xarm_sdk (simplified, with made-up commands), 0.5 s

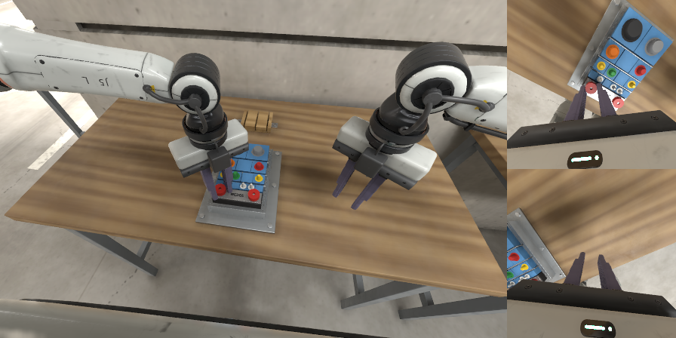R 390 -171 112, 0 0 -100, -61 -79 0, 32. L 396 107 87, 0 0 -100, 59 -81 0, 26. Base. Head 5 52. Camera 145 7 491, 62 6 -78, 10 -100 0
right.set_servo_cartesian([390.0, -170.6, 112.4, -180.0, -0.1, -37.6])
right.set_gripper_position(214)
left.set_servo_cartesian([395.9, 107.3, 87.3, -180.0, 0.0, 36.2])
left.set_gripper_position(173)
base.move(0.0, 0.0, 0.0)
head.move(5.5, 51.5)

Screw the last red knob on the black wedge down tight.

left.set_servo_cartesian([396.3, 111.9, 87.2, -179.9, 0.1, -22.1])
left.set_gripper_position(120)
base.move(0.1, 0.2, 0.0)
